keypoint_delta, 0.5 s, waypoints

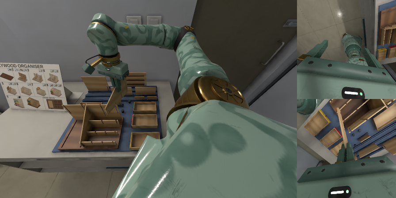R -138 284 340, -4 100 -1, -93 -3 37, 3. L -396 183 -115, 0 100 0, 48 0 88, 110. Base. Head -62 46. Camera 544, 0 72 70, 100 0 0

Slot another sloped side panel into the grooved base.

R466509430505499510510500492 L500500500500500500500501500 B500500500
